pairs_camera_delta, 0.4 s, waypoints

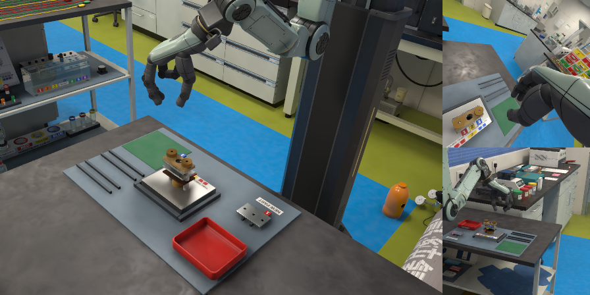R -116 -112 928, -7 82 56, -97 -20 16, 31, tips 20 31 148, 30 80 150, 8 82 149, -13 48 79. Base. Camera 641, 8 -83 -56

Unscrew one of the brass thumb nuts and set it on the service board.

position x=+13 y=+89 z=-19 rotation rx=-1.5 ry=+11.4 rz=+7.6 grip=+2 thumb thumb_x=+0 thumb_y=-1 thumb_z=+1 index index_x=+1 index_y=+2 index_z=+0 middle middle_x=+0 middle_y=+0 middle_z=+0 ring ring_x=+0 ring_y=+0 ring_z=+1 | base forward=+0 left=+0 turn_left=+0.0
